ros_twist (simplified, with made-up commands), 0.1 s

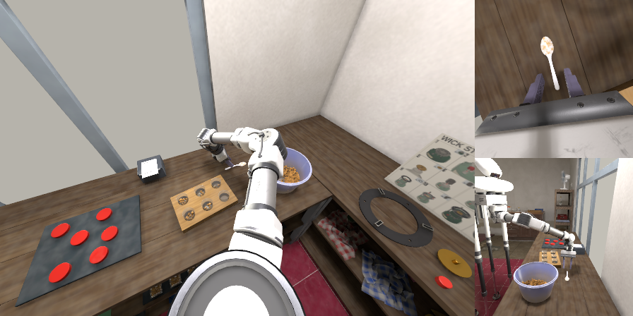R 859 31 815, 13 -46 -88, -96 -29 1, 40. Base. Head -1 45. Camera 251 -1 1459, 70 -1 -71, -1 -100 0

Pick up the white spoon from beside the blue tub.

twist: {linear: {x: -0.003, y: 0.009, z: -0.002}, angular: {x: 0.13, y: 0.06, z: 0.01}}
gripper: {position: 0.040}
cmd_vel: {linear: {x: 0.000, y: 0.000}, angular: {z: 0.00}}
head: {pan: 0.00, tilt: 0.00}
